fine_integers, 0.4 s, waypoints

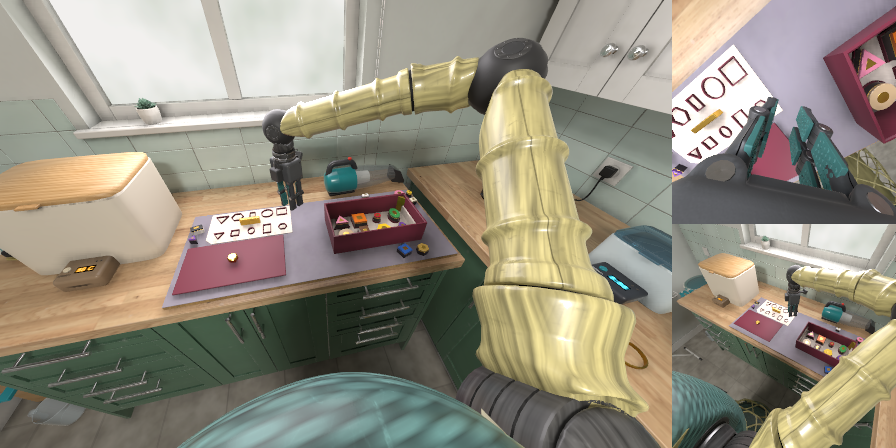R 744 -104 141, -1 -1 -100, -86 -50 1, 28. Base. Head -20 42. Camera 128 -30 582, 70 -26 -67, -35 -94 0
74364,-10388,14070,27173,-15603,-36,2765,0,0,0,-3543,7360

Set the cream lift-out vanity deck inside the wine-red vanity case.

79892,329,12896,23010,-21301,126,2767,-1,6,0,-3540,7361
